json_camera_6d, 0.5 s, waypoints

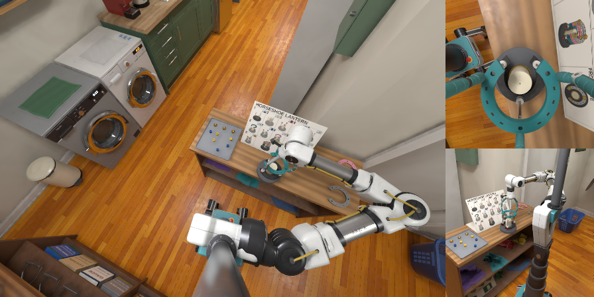R 299 82 890, 0 42 91, 92 -35 16, 122, tips 0 -66 199, 59 34 200, -59 34 200. Base. Camera 1014, -1 -42 -91
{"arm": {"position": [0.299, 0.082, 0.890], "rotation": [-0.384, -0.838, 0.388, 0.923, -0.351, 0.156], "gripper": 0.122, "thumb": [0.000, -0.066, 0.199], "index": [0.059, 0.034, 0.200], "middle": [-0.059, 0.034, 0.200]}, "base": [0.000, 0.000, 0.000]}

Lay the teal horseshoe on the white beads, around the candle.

{"arm": {"position": [0.299, 0.088, 0.902], "rotation": [-0.384, -0.838, 0.388, 0.923, -0.352, 0.155], "gripper": 0.108, "thumb": [0.000, -0.043, 0.199], "index": [0.029, 0.016, 0.199], "middle": [-0.028, 0.016, 0.199]}, "base": [-0.001, 0.000, 0.001]}
